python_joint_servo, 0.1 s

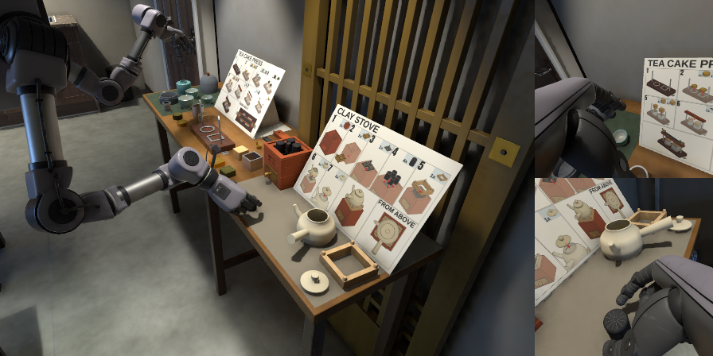R joints -24 27 112 -20 -61 131, 402 -474 37, 68 8 -73, 0 -99 -11, 28, tips 15 17 125, 23 76 126, 5 43 74, -11 40 66, -27 38 59. L joints 39 -13 100 -22 -90 35, 645 209 294, 30 -24 -92, -82 -56 -12, 96, tips 15 12 123, 26 -105 124, 5 -106 125, -16 -106 122, -40 -102 103. Torso joints 778. Base. Camera -120 -1111 646, 57 62 -54, 73 -68 0
right.servo_j([-0.415, 0.478, 1.948, -0.351, -1.059, 2.287])
right.gripper.move(0.028)
right.move_thumb(0.015, 0.017, 0.125)
right.move_index(0.023, 0.076, 0.126)
right.move_middle(0.005, 0.043, 0.074)
right.move_ring(-0.011, 0.040, 0.066)
right.move_little(-0.027, 0.038, 0.059)
left.servo_j([0.685, -0.235, 1.737, -0.376, -1.578, 0.604])
left.gripper.move(0.096)
left.move_thumb(0.015, 0.012, 0.123)
left.move_index(0.026, -0.105, 0.124)
left.move_middle(0.005, -0.106, 0.125)
left.move_ring(-0.016, -0.106, 0.122)
left.move_little(-0.040, -0.102, 0.103)
torso.move(0.778)
base.move(0.000, 0.000, 0.000)

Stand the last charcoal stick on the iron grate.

right.servo_j([-0.416, 0.479, 1.948, -0.350, -1.060, 2.288])
right.gripper.move(0.018)
right.move_thumb(0.015, 0.024, 0.125)
right.move_index(0.022, 0.070, 0.126)
right.move_little(-0.027, 0.037, 0.059)
